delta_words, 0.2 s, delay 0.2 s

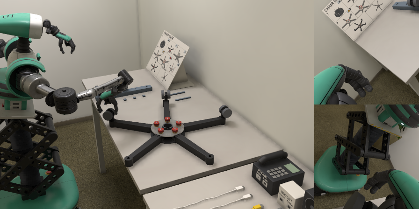R -277 868 1605, 0 100 1, -95 0 31, 71, tips 15 5 124, 23 91 125, 6 91 125, -10 40 62, -22 40 56. L -627 771 2288, 0 100 1, -99 0 -12, 38, tips 15 -20 124, 24 -74 126, 6 -73 126, -10 -40 66, -22 -39 60. Base. Camera 954, -1 46 89, 100 3 0

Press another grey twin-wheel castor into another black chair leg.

R up 53 tipnear 1 close 4t500500500i501498500m500497500r500500504l501500503 L right 0 close 1t501501500i500500500r500500500l500500500 B500500500
